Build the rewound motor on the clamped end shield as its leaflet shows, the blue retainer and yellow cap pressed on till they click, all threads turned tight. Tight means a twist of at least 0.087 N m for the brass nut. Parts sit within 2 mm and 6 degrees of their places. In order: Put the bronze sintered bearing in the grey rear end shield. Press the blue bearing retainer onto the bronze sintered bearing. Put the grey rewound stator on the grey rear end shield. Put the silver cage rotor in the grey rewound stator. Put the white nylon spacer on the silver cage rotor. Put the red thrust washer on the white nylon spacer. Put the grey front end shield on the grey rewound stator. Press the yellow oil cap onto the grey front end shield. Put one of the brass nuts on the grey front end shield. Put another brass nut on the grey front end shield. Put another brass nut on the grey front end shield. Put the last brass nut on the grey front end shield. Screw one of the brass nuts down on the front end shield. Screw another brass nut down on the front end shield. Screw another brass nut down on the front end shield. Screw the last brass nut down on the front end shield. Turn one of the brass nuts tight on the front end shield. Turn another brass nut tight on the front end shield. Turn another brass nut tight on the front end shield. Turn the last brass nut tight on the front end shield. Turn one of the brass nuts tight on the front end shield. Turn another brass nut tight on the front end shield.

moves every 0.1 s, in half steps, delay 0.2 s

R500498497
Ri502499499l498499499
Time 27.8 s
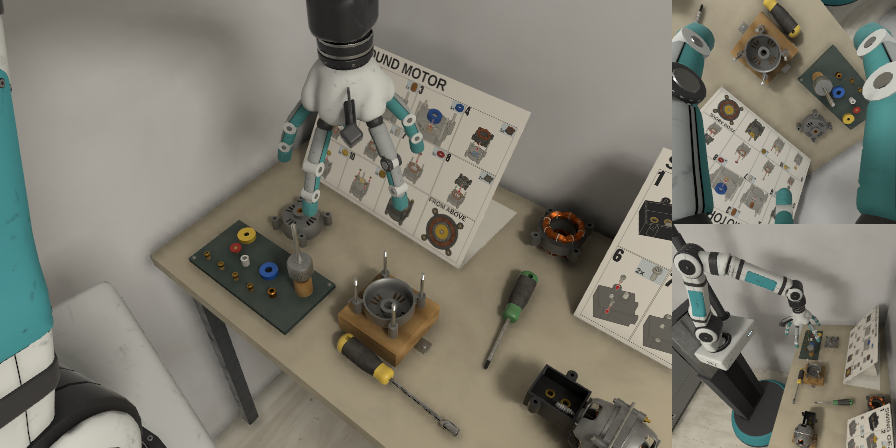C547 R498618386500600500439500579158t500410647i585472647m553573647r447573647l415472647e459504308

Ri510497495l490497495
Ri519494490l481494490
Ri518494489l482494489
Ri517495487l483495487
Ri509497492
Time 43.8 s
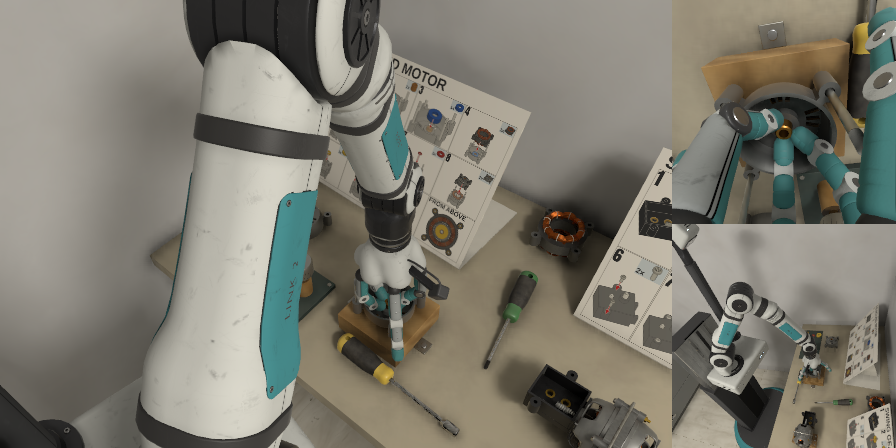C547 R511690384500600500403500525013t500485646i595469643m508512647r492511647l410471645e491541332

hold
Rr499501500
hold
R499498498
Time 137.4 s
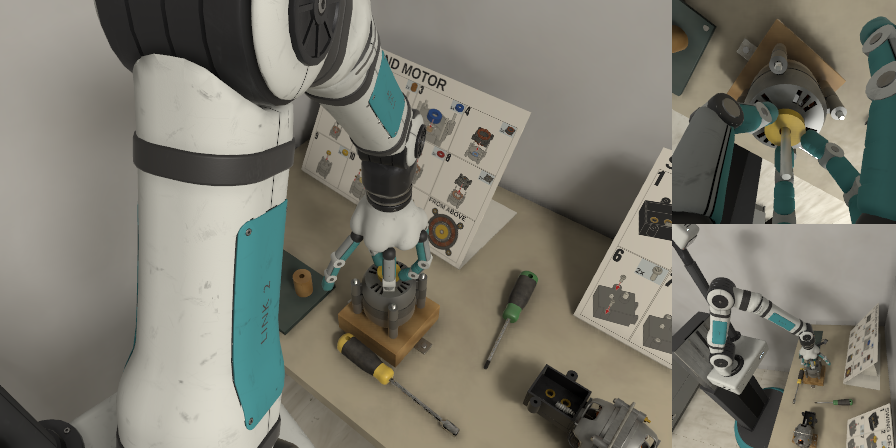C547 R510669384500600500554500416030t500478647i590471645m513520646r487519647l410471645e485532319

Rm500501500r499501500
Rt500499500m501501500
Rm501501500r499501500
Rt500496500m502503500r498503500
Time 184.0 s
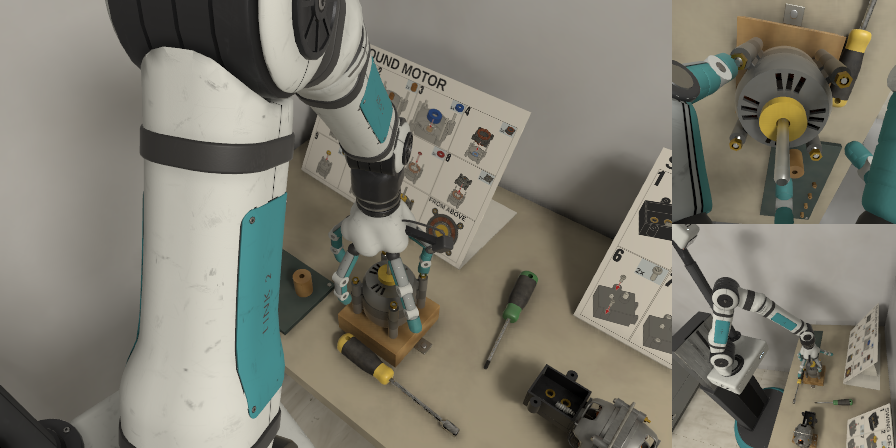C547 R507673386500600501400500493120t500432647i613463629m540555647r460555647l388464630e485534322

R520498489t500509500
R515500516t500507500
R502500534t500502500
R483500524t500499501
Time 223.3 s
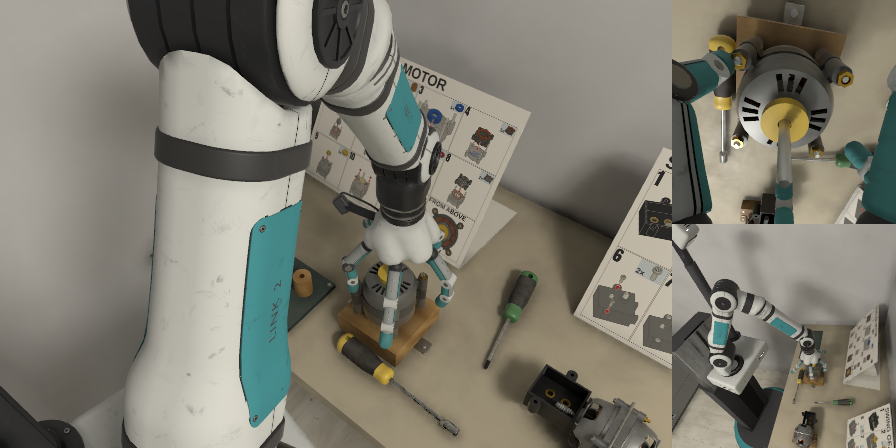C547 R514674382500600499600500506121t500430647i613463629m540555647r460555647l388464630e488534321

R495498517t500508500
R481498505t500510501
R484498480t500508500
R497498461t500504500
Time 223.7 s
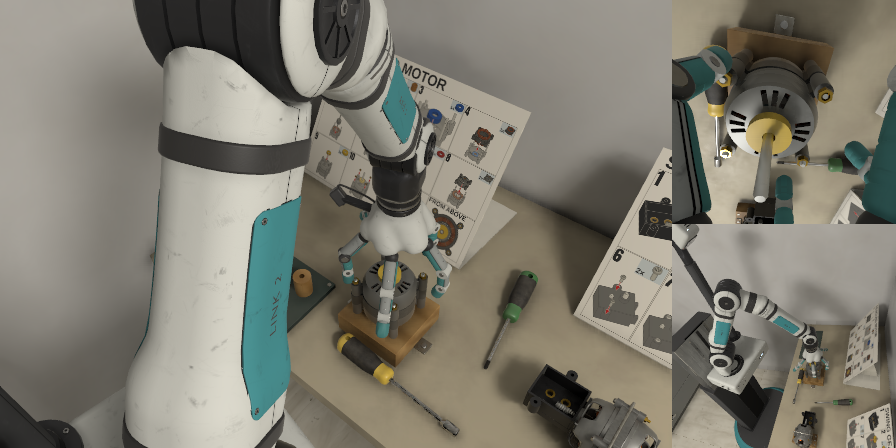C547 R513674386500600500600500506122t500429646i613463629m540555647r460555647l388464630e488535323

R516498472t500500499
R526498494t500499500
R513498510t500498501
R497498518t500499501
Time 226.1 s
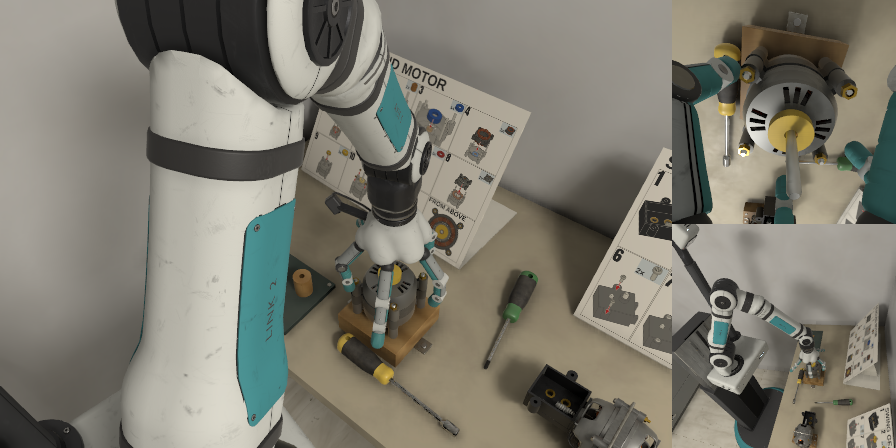C547 R513674381500600500600500506118t500435647i613463629m540555647r460555647l388464630e487534320

R498498523
R503498526t500503500
R494498521t500507500
R482498510t500510501
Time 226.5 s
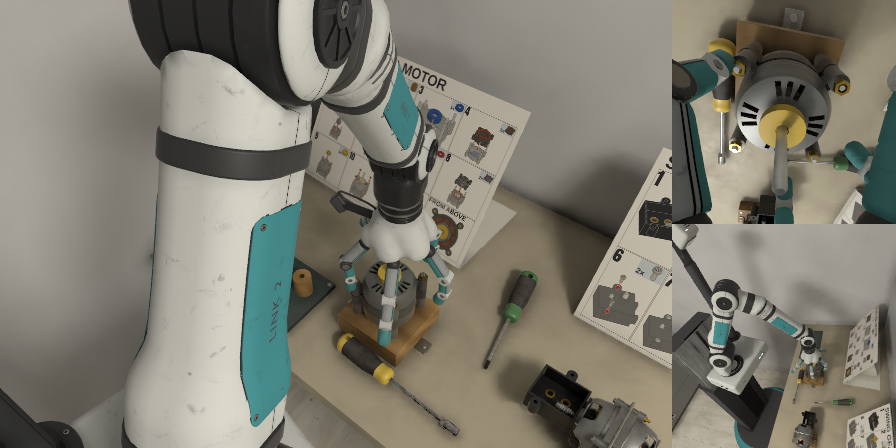C547 R514674383500600499600501508122t500428646i613463629m540555647r460555647l388464630e488535322

R485498481t500508500
R498498463
R516498472t500502500
R526498494
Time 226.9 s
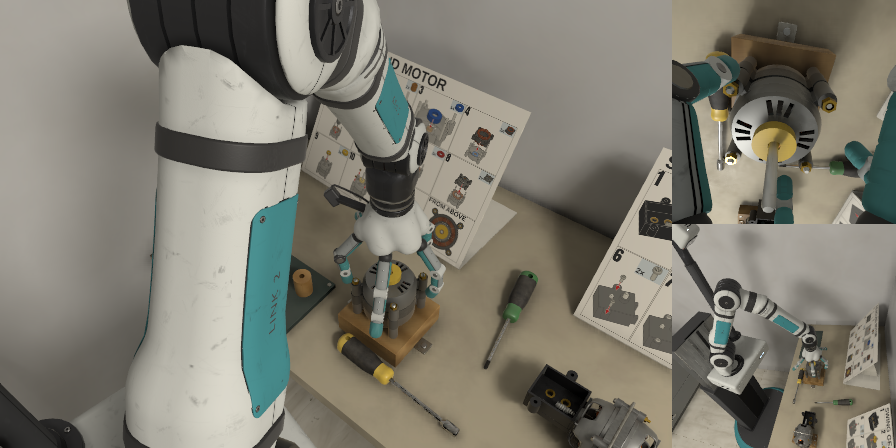C547 R511674385500600500600500506118t500434647i613463629m540555647r460555647l388464630e487534322

R515498509t500500501
R500498518
R498498523
R502498524t500502500
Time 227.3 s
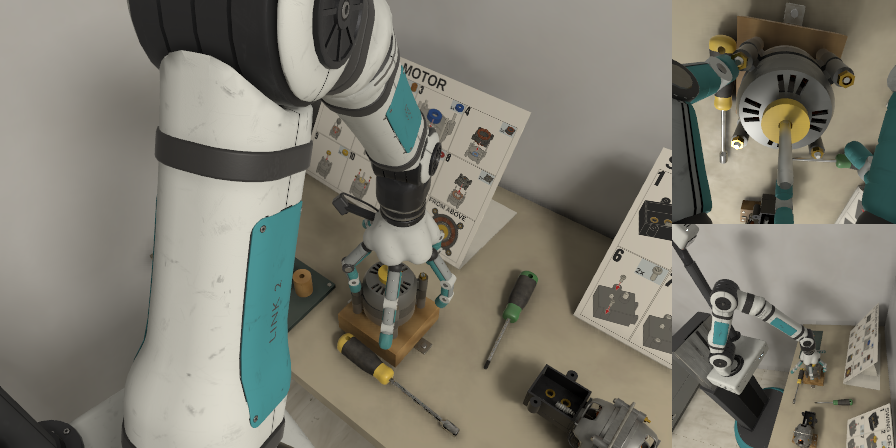C547 R514674381499600499600501507119t500433647i613463629m540555647r460555647l388464630e488534321

R492498525
R483498517t500509501
R486498486
R498498463t500504500
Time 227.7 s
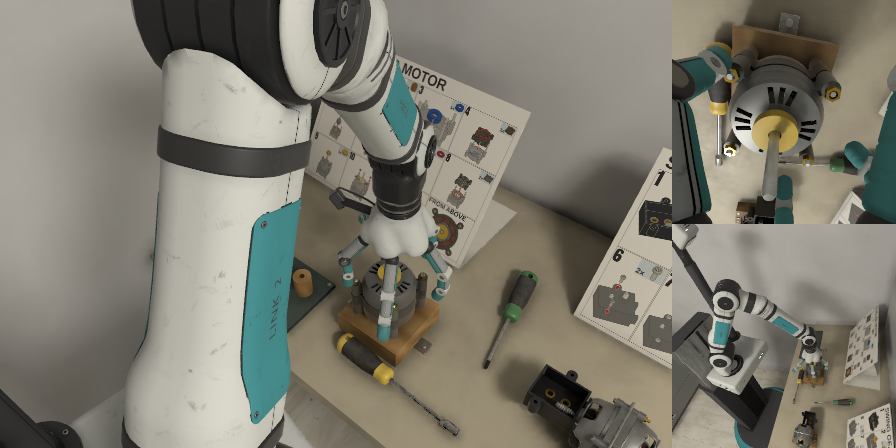C547 R513674385500600500600500508122t500428646i613463629m540555647r460555647l388464630e487535323

R516498472
R526498494
R513500510t500501500
R498498517t500502500
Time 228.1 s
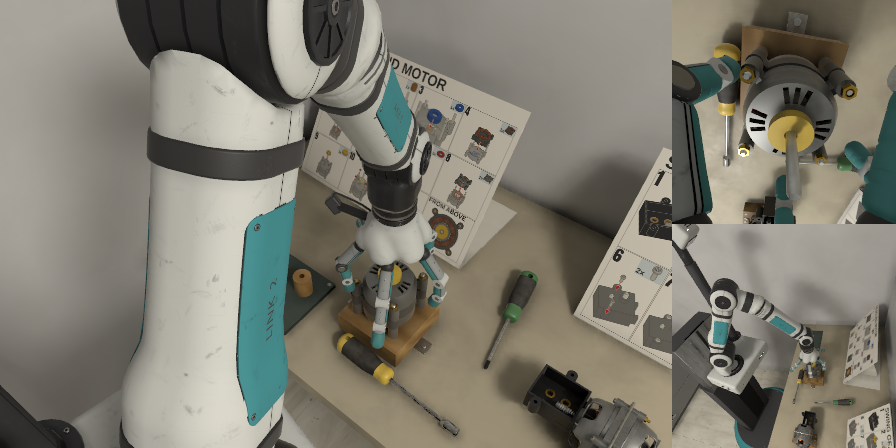C547 R513674381500600500600500506118t500435647i613463629m540555647r460555647l388464630e487534320

R499498521
R503498526t500502500
R493496526
R481498518
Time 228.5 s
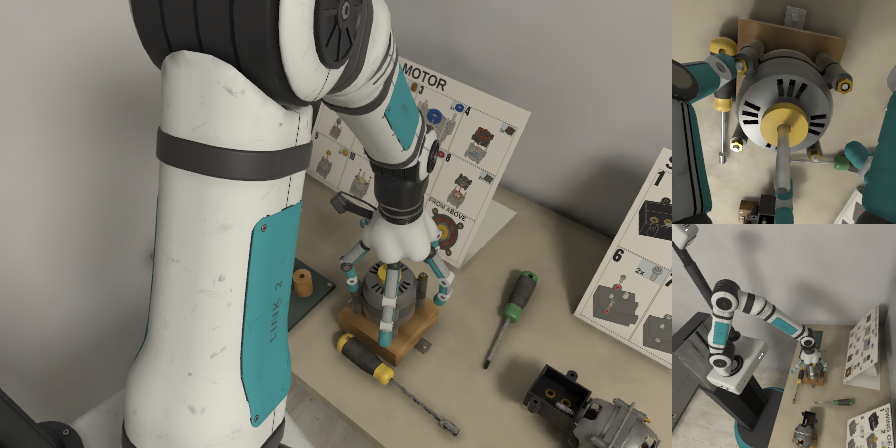C547 R514674382499600499600501508120t500431646i613463629m540555647r460555647l388464630e488535322

R486500486t500509501
R498498463t500504500
R516496472t500501500
R526498494t500499500
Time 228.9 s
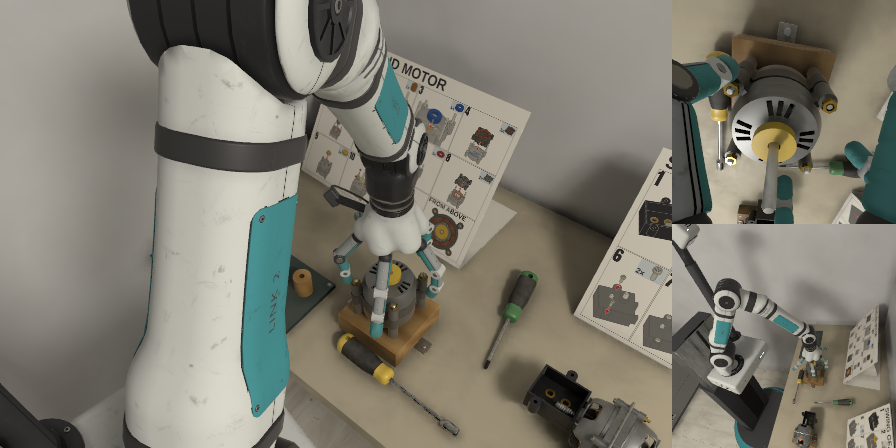C547 R511674385500600500600500507118t500434647i613463629m540555647r460555647l388464630e487534322

R513500510
R498498517t500501500
R499498521
R502498524
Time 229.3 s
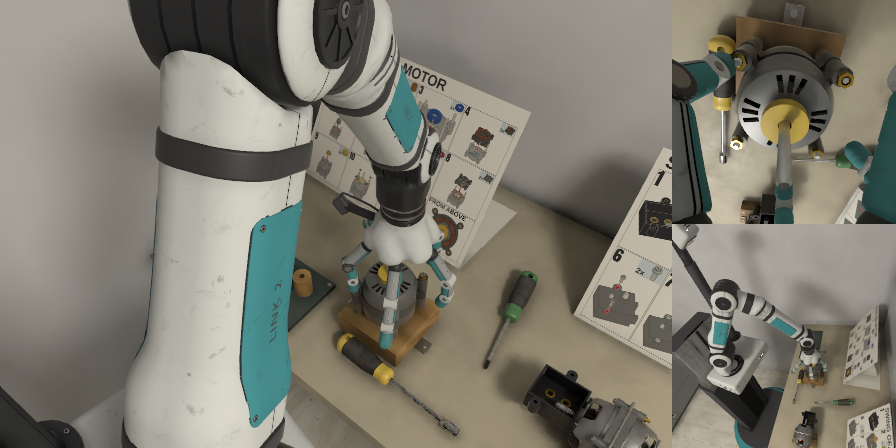C547 R514674382499600499600501507121t500431646i613463629m540555647r460555647l388464630e488534321

R492498522t500507501
R482498510t500510501
R485498481t500508501
R498498463
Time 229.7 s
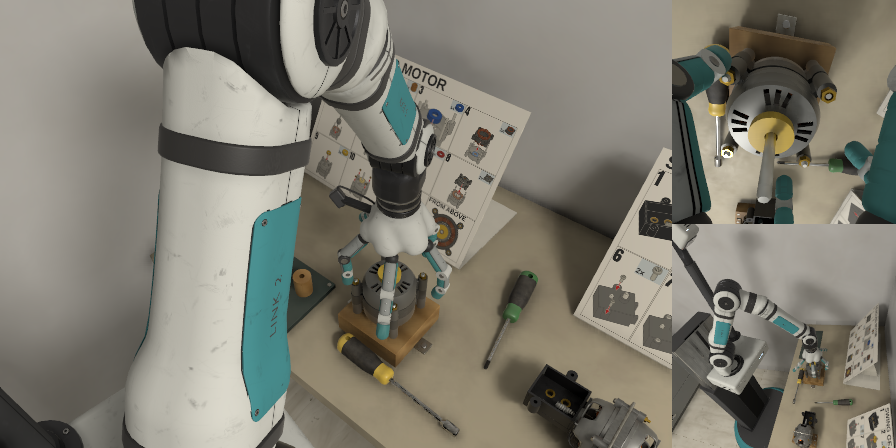C547 R513674386500600500600500507122t500428646i613463629m540555647r460555647l388464630e488535323

R516498472
R526498494
R513498510t500501500
R498498520t500501500
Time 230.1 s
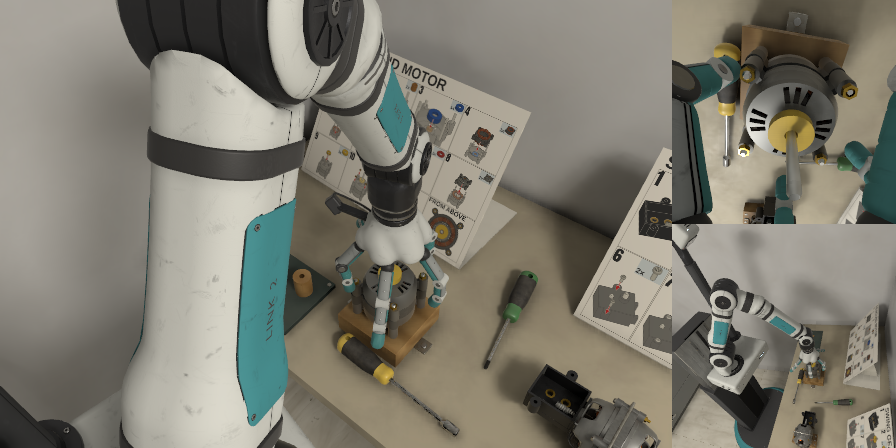C547 R513674381500600500600500506118t500435647i613463629m540555647r460555647l388464630e487534320

R499498524
R503498523
R494498521t500507500
R482498512t500510501
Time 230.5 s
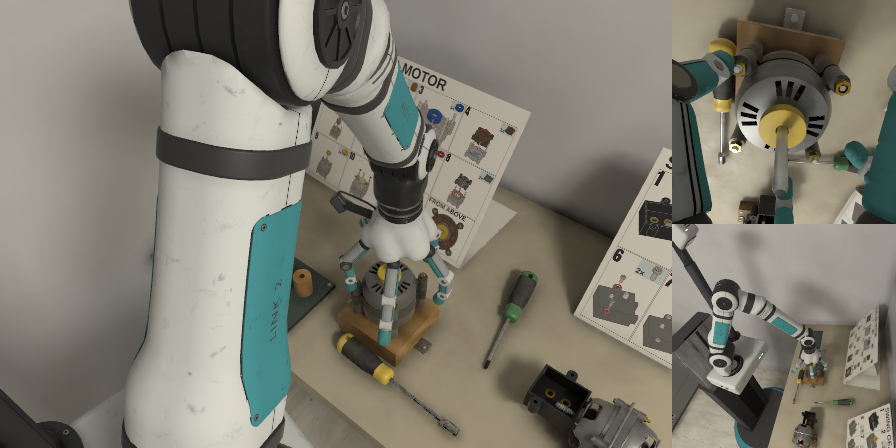C547 R514674383499600499600501508122t500428646i613463629m540555647r460555647l388464630e488535322

R486498483t500509501
R496498460t500505500
R500498469
Rt500501500
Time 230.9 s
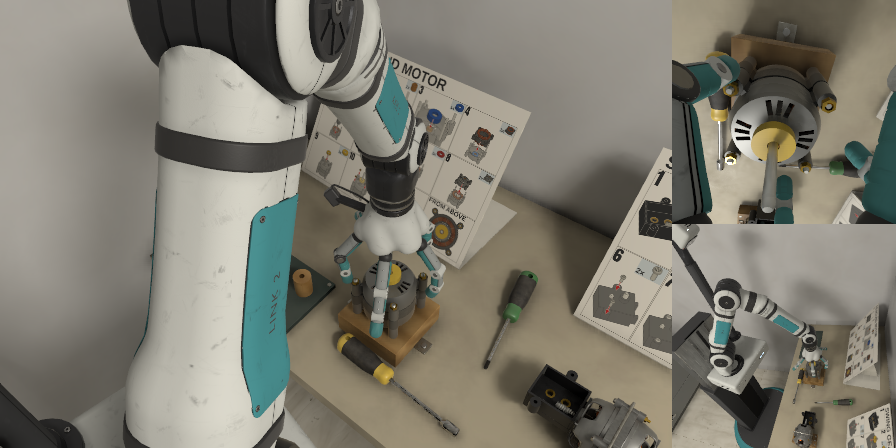C547 R511674385500600500600500506118t500434647i613463629m540555647r460555647l388464630e487534322

Rt500496500
hold
R503498497t500496500
R514498499t500498500
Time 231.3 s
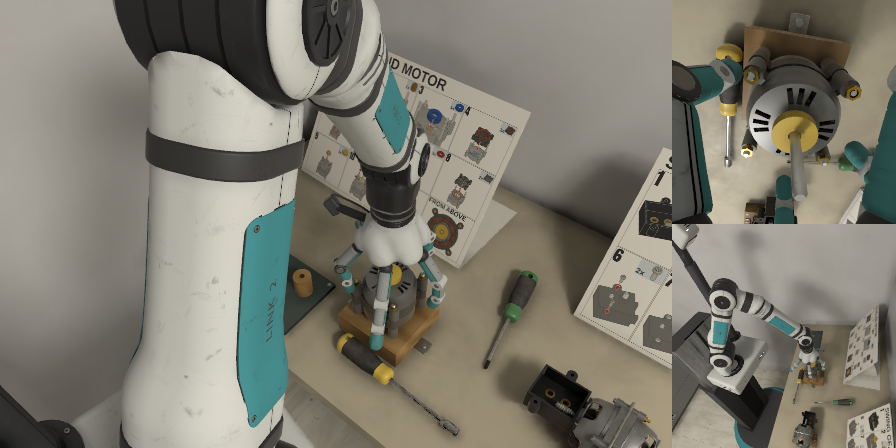C547 R511674381500600500600500506117t500436647i613463629m540555647r460555647l388464630e486533320

R524498504
R513498510
R500498516
R498498520t500505500
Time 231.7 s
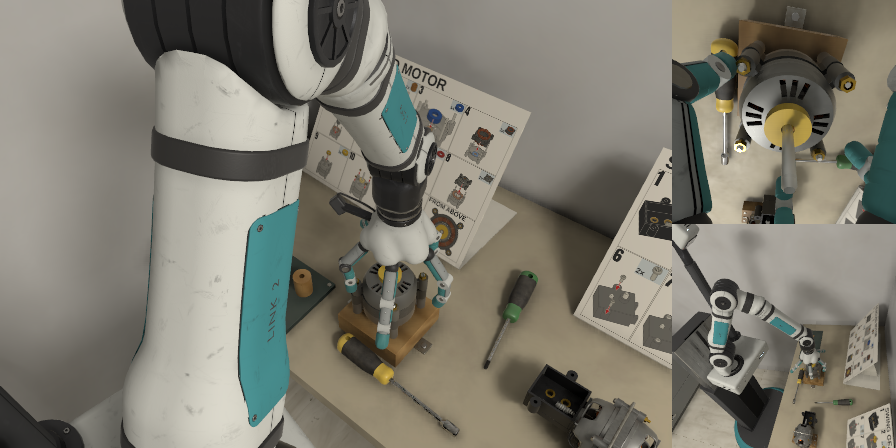C547 R514674382500600500600500506121t500430647i613463629m540555647r460555647l388464630e488534321

R502498522
R493498516t500509501
R482498507t500510501
R485498481t500508501
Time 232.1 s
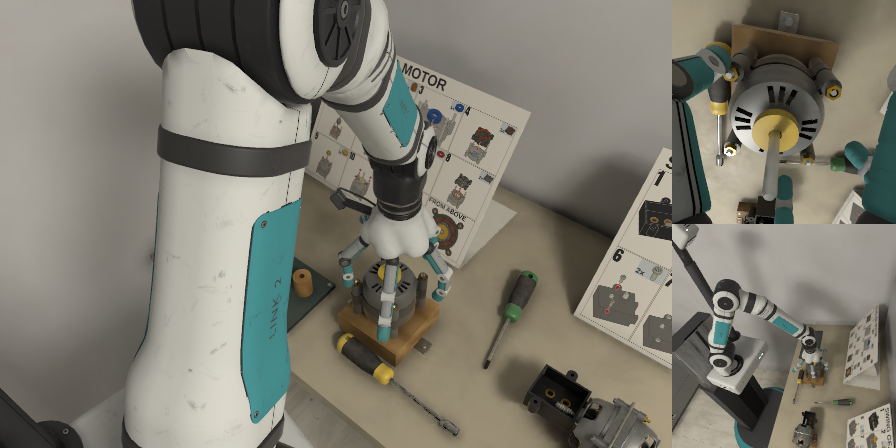C547 R514674385500600499600500507124t500425646i613463629m540555647r460555647l388464630e488535323

R498498463t500505500
R516498472t500503500
R526498494t500502500
R513498510t500501500
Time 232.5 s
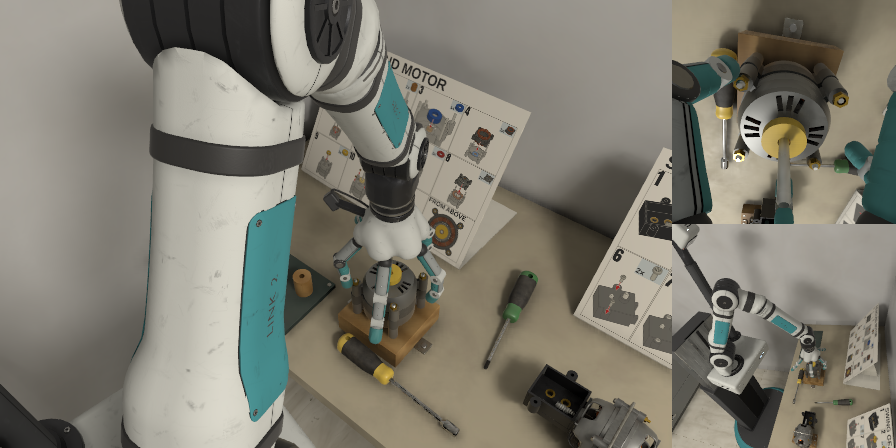C547 R511674382500600500600500506118t500434647i613463629m540555647r460555647l388464630e487534321

R498498520t500501500
R498498523t500501500
R503498526
R493498526
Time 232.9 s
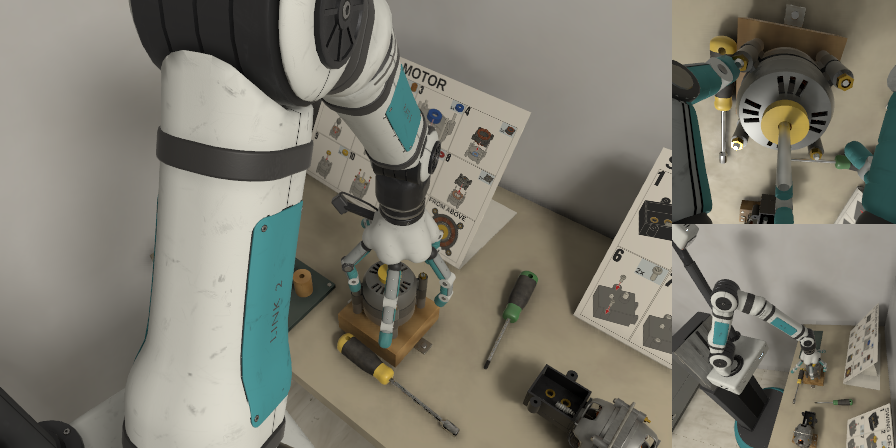C547 R514674382499600499600501507118t500434647i613463629m540555647r460555647l388464630e488534322

R481498518t500508501
R486498486t500508501
R496498460
R502496467t500499500
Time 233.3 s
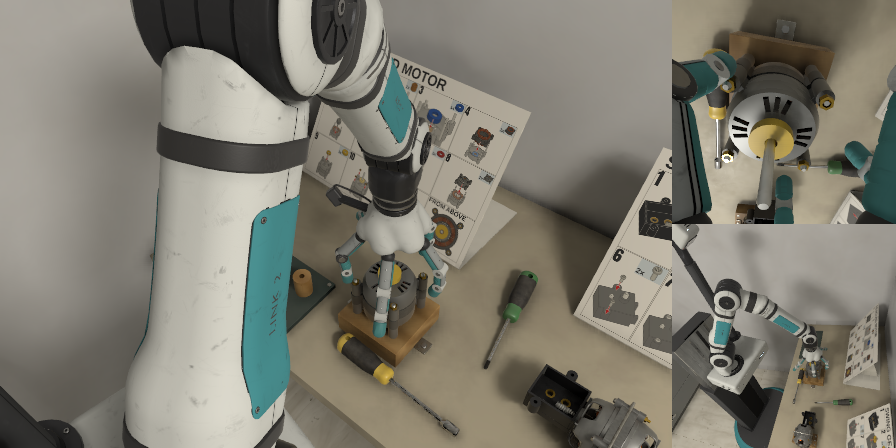C547 R512674386500600500600500507119t500432647i613463629m540555647r460555647l388464630e487535323

hold
R499500498t500497500
hold
hold
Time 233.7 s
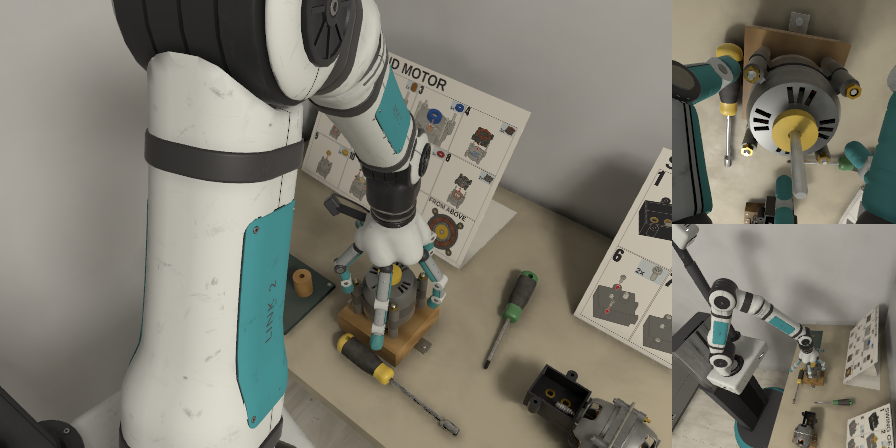C547 R511674381500600500600500506118t500434647i613463629m540555647r460555647l388464630e486533320

hold
R500476497500508500500
R499458498500518500500
R496466498502542499500
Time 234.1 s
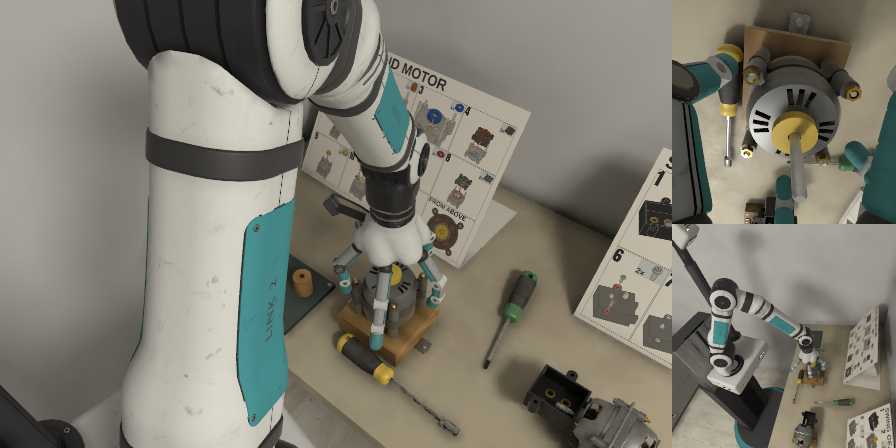C547 R511674381500600500600500505119t500432647i613463629m540555647r460555647l388464630e486533320

R494486499500568500500
R494494502500578500500
R493498504500580500500
R494498502501580502500
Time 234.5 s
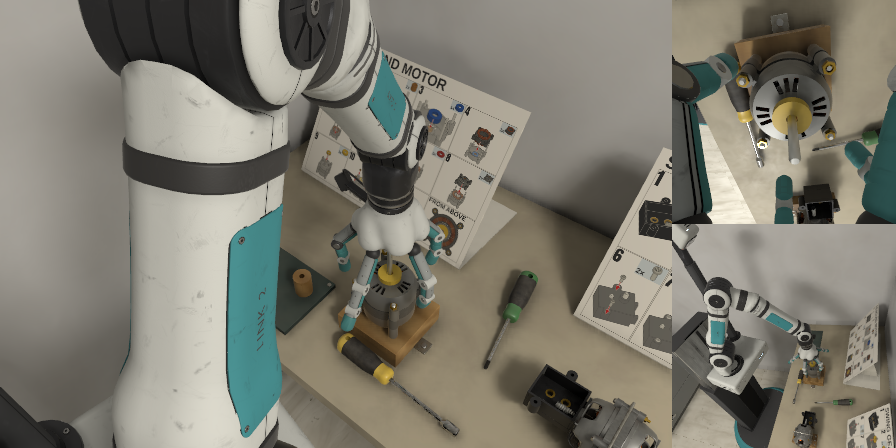C547 R510668382500600500594500466119t500432647i613463629m540555647r460555647l388464630e484531316

R493498501501580502500
R493496501500580500500
R493498501500580500500
R494506502500574500500
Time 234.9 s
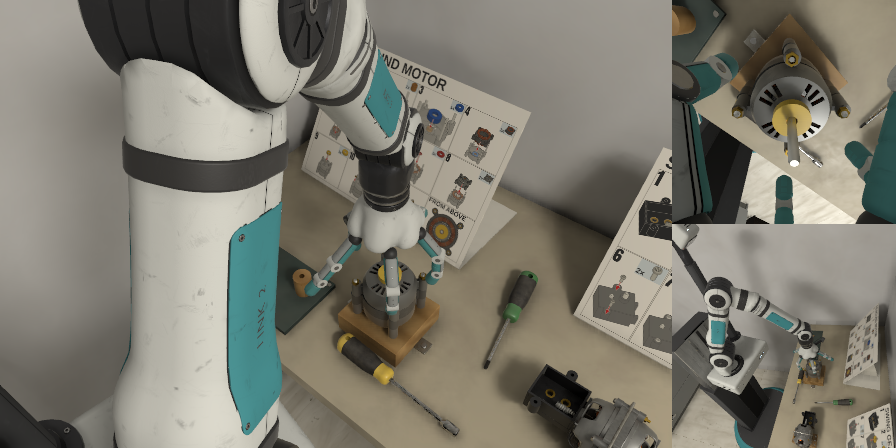C547 R509668383500600500557500418119t500432647i613463629m540555647r460555647l388464630e484531317

R496514501500564500500
R497522500500540500500
R499528496
R500518482
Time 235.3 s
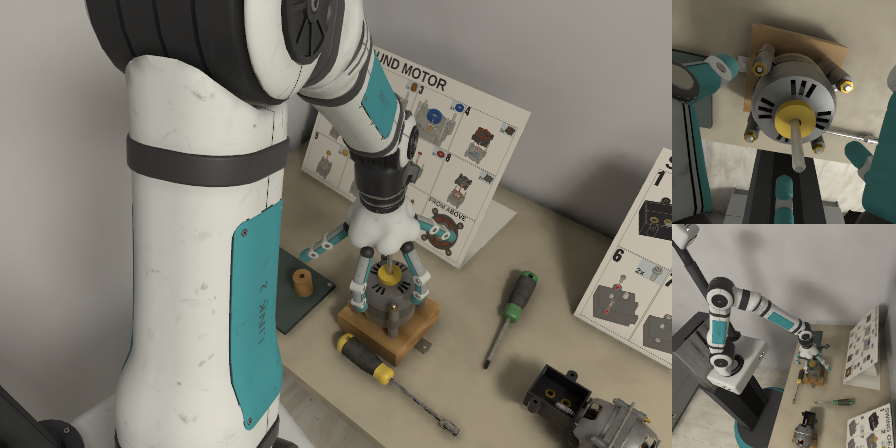C547 R508670384500600500508500400119t500432647i613463629m540555647r460555647l388464630e484532318

R504504471502500499500
R512498483
R518498503
R524498504
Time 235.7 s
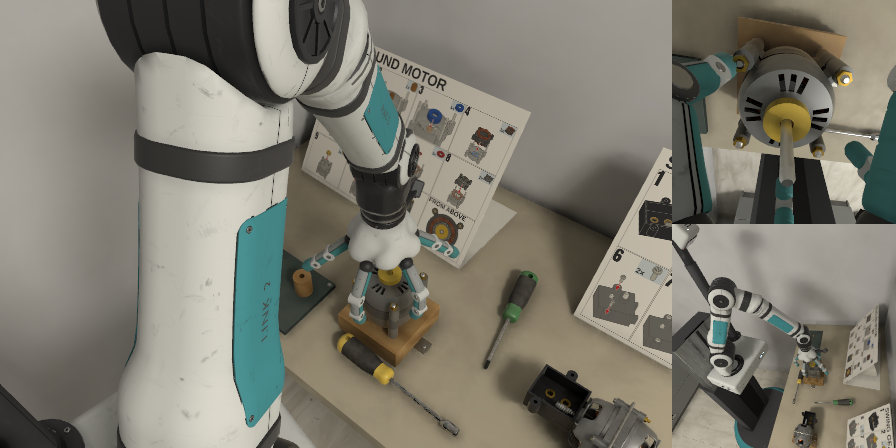C547 R508673380500600500506500400120t500431647i613463629m540555647r460555647l388464630e485533319

R526498494t500504500
R518498503t500507500
R505498516t500509500
R480498514t500506500
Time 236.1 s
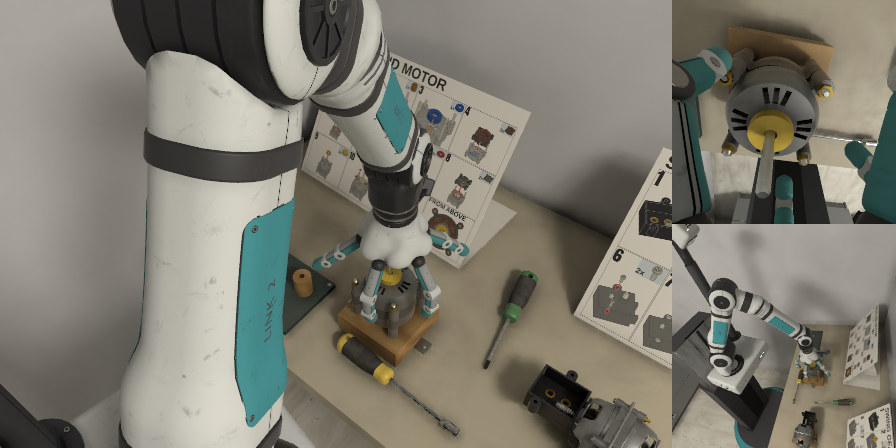C547 R513673381500600500506500400123t500427646i613463629m540555647r460555647l388464630e486533319

R463498499t500501500
R474498480t500498500
R494498471
R511498486
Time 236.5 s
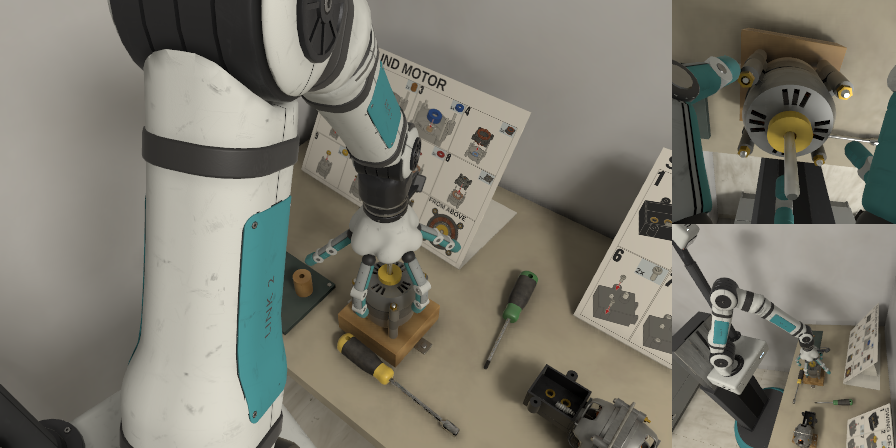C547 R508673383500600500506500400118t500434646i613463629m540555647r460555647l388464630e485533321

R518498503
R524498504
R527498496
R521498504t500506501
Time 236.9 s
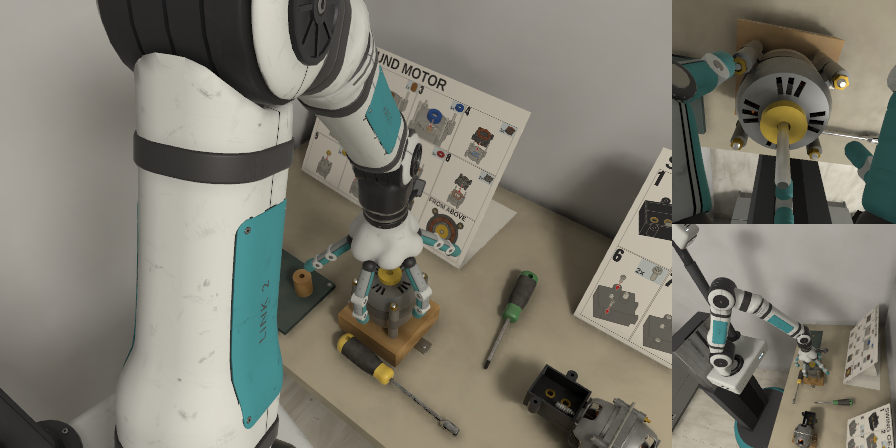C547 R510673381500600500507500400122t500429646i613463629m540555647r460555647l388464630e485533319

R505498516t500508502
R480498514t500506501
R464498501t500501500
R475498482t500499500
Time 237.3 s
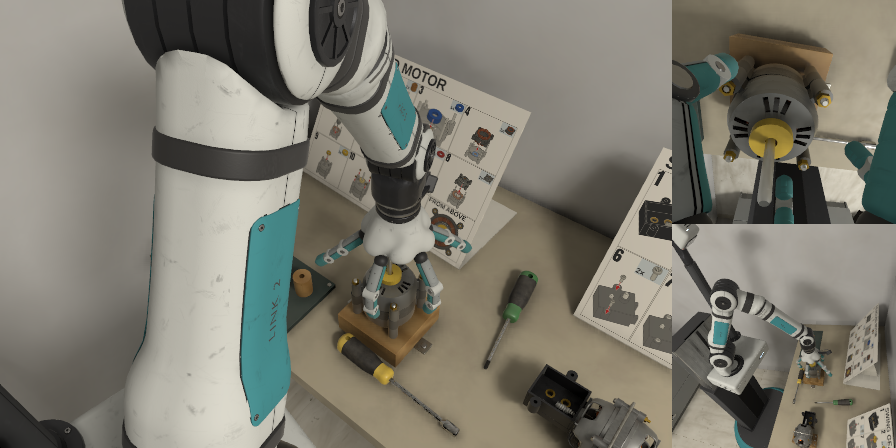C547 R513673383500600500506500400119t500433647i613463629m540555647r460555647l388464630e487534321

R494498471
R510498484t500499500
R518500503
R525500503
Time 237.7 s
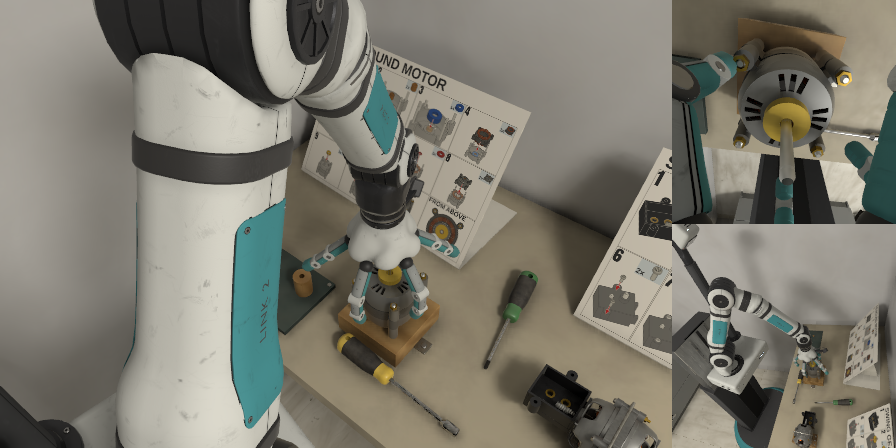C547 R508673380500600500506500400121t500430647i613463629m540555647r460555647l388464630e485532319

R525498493t500504500
R517498502t500507500
R505498516t500509500
R480498514
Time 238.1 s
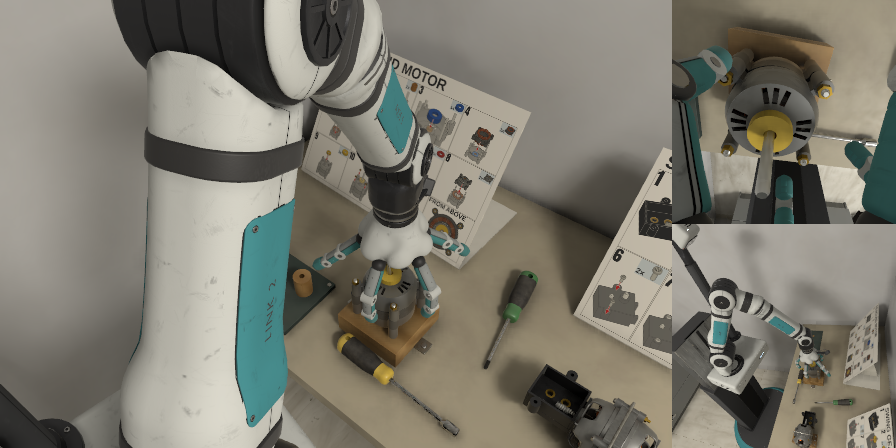C547 R513673381500600501506500400123t500427646i613463629m540555647r460555647l388464630e486533319

R463498499t500501500
R474498480t500498500
R494498471
R510498487
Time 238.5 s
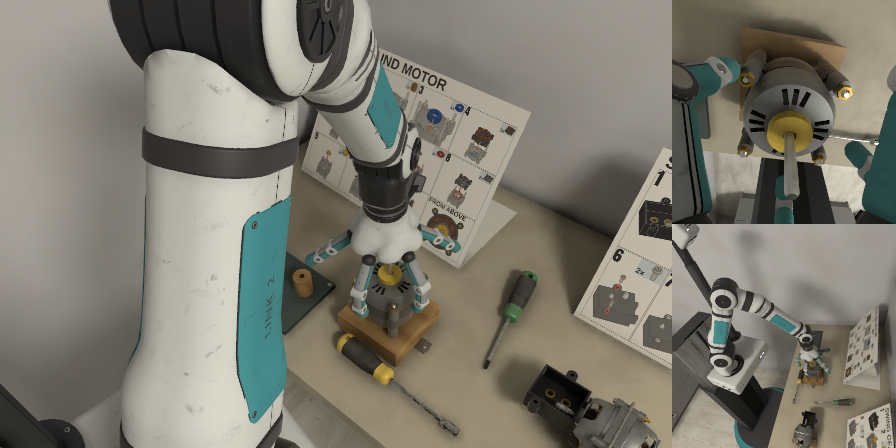C547 R508674383500600500506500400118t500434646i613463629m540555647r460555647l388464630e485533321

R519498505
R525498503
R527498496
R518498503t500506501
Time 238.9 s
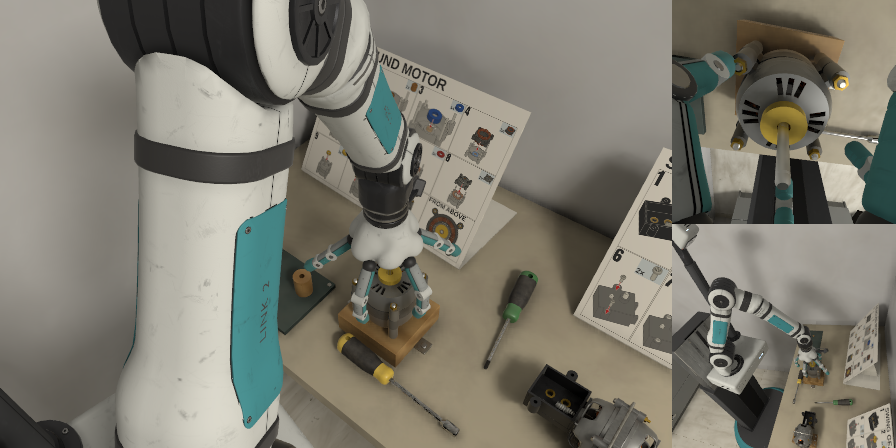C547 R510673381500600500507500400122t500428646i613463629m540555647r460555647l388464630e485533319

R505498516t500508501
R480498514t500506501
R464498501t500501500
R475498482t500499500
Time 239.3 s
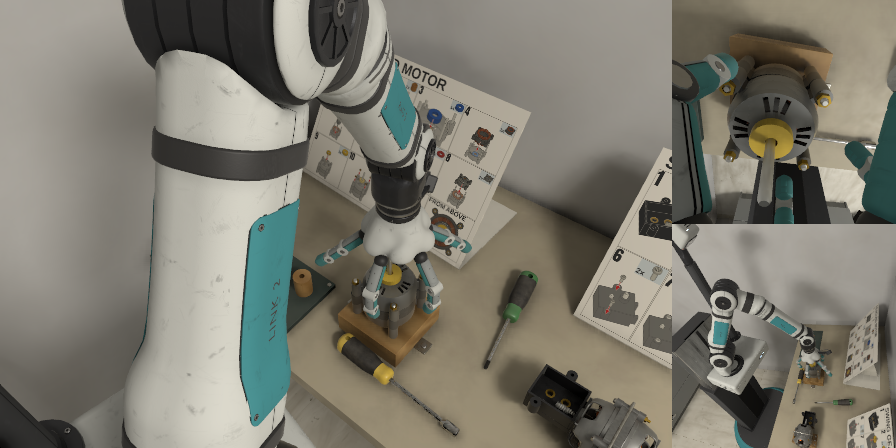C547 R513673383500600500506500400119t500433647i613463629m540555647r460555647l388464630e487534321

R494500471
R510498484t500499500
R520498502
R524498501
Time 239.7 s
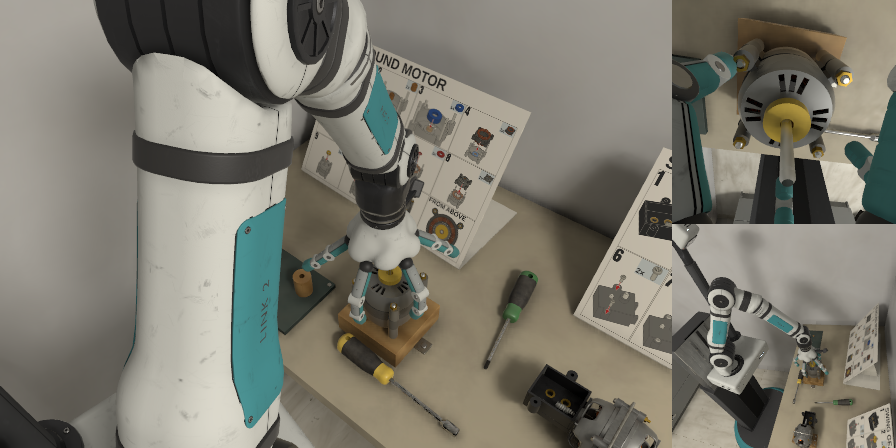C547 R508674380500600500506500400121t500430647i613463629m540555647r460555647l388464630e485533319

R526498494t500504500
R518498503t500507500
R505500516t500509501
R480500514t500507500
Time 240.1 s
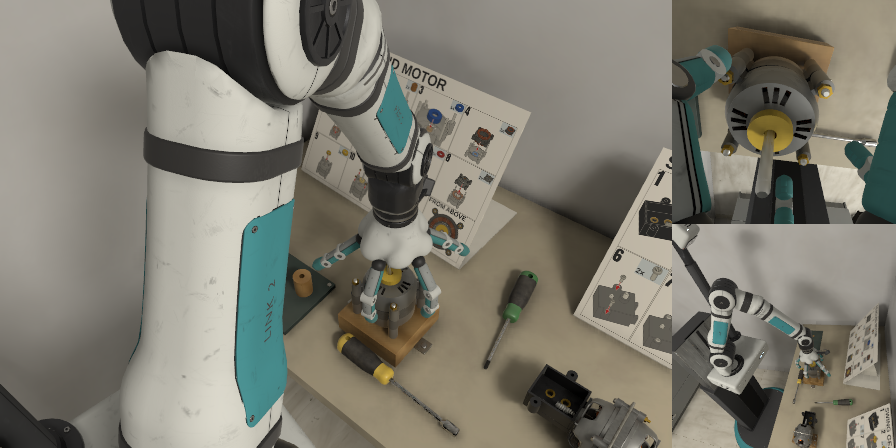C547 R513673381500600500506500400123t500427646i613463629m540555647r460555647l388464630e486533319

R463498502t500501500
R475496482t500498500
R496498470
R510498484
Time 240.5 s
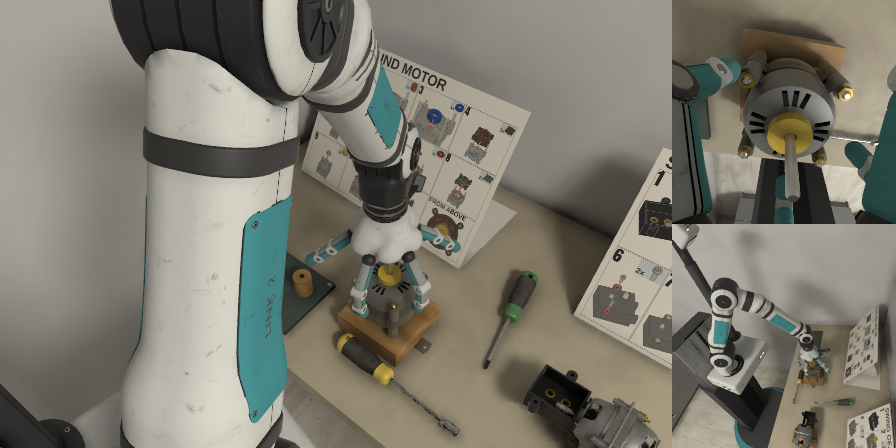C547 R508674383500600500506500400118t500434647i613463629m540555647r460555647l388464630e485533321

R518498500
R524500501
R525500495t500505500
R517498505t500508501
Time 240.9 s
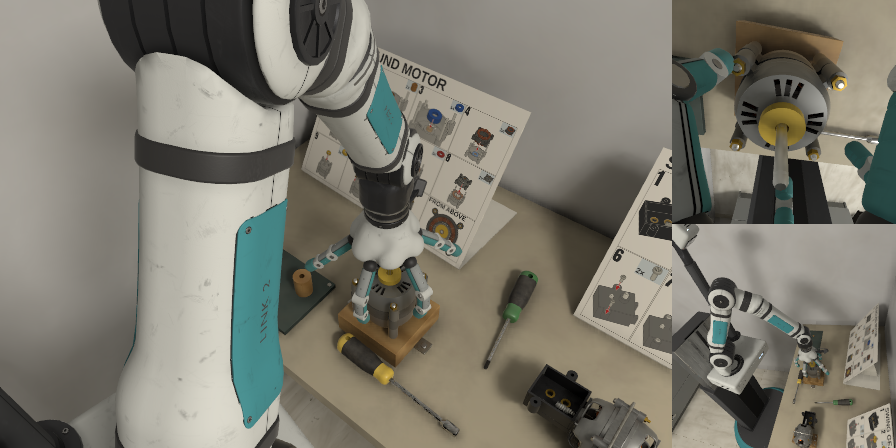C547 R510674381500600500507500400123t500427646i613463629m540555647r460555647l388464630e485533319

R505498516t500509501
R483498514t500507501
R464498503t500501500
R472498497t500499500
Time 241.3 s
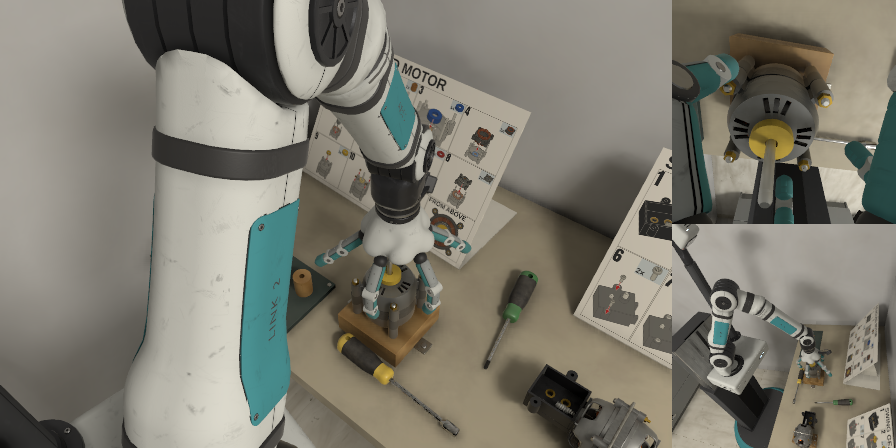C547 R513674383500600500506500400118t500434647i613463629m540555647r460555647l388464630e487534321

Rt500498500
R500498497
R500498497
R501498494
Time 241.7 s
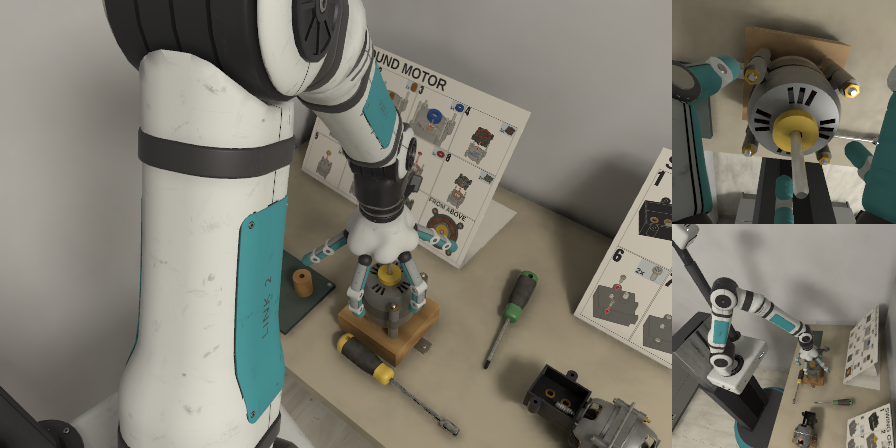C547 R508674383500600500506500400119t500433647i613463629m540555647r460555647l388464630e485533321

R500498482
R503498472
R511498486
R518498500
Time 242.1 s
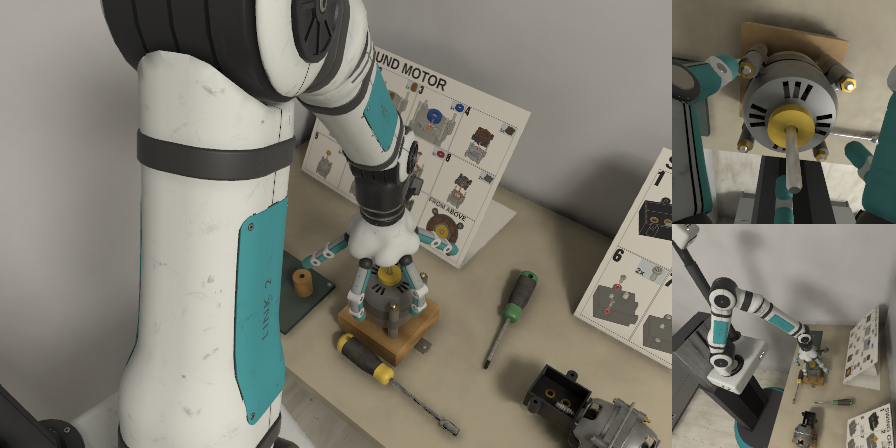C547 R508674381500600500506500400119t500432647i613463629m540555647r460555647l388464630e485533320

R524498501t500503500
R523500494
R517500505t500507500
R505498516t500509500
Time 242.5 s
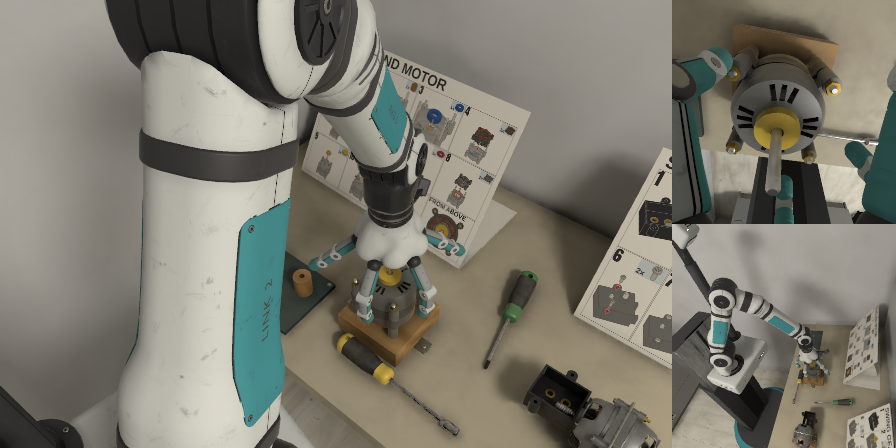C547 R511674381500600501507501400123t500426646i613463629m540555647r460555647l388464630e486533320

R482498512t500507500
R464498501t500502500
R475498482t500499500
R497498471
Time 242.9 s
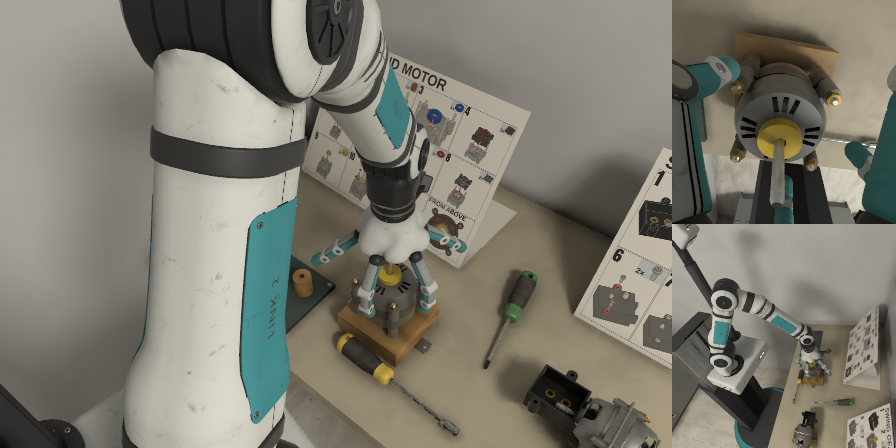C547 R510674383500600500506500400118t500434646i613463629m540555647r460555647l388464630e486534321

R513498484t500498500
R518498500
R523498499t500504501
R521500494t500506501
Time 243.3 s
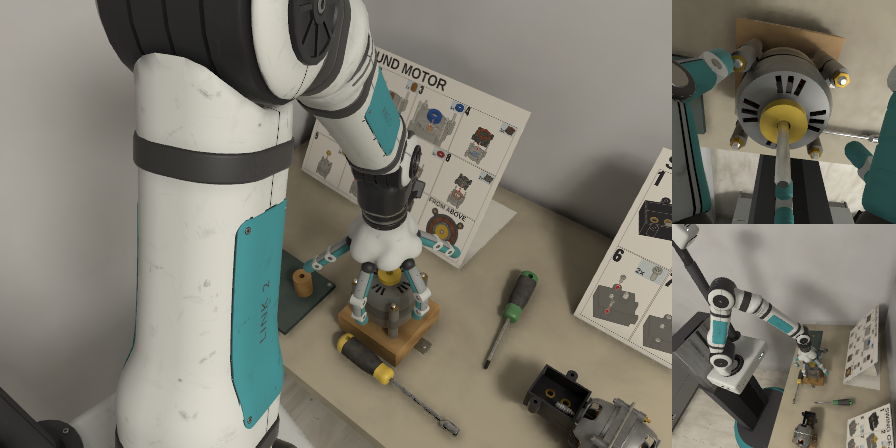C547 R509674381500600500507500400122t500428646i613463629m540555647r460555647l388464630e485533319

R515498503t500509501
R507498518t500510501
R483500514t500508501
R464500501t500502500
